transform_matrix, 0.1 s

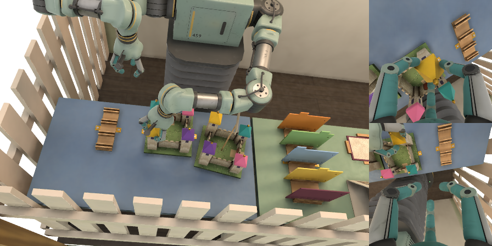R 306 -280 330, 0 0 -100, -65 -76 0, 43, tips 0 -30 147, 26 15 146, -26 15 146. L 452 -181 159, 0 -25 -97, -2 -97 25, 48, tips 0 29 145, 30 -15 146, -30 -15 146. Base. Camera 952 -149 1129, -49 8 -87, -4 99 11
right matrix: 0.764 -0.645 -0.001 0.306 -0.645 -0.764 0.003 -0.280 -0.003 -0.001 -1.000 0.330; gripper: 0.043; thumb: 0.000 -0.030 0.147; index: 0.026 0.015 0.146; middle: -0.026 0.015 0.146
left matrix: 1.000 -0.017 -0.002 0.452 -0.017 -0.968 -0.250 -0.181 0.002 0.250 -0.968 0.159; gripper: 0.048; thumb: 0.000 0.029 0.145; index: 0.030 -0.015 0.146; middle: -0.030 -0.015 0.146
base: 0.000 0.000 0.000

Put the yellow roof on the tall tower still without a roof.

right matrix: 0.764 -0.645 -0.002 0.306 -0.645 -0.764 0.003 -0.280 -0.003 -0.001 -1.000 0.330; gripper: 0.044
left matrix: 1.000 -0.016 -0.003 0.452 -0.017 -0.968 -0.250 -0.181 0.001 0.250 -0.968 0.159; gripper: 0.056; thumb: 0.000 0.038 0.146; index: 0.032 -0.018 0.146; middle: -0.032 -0.019 0.146
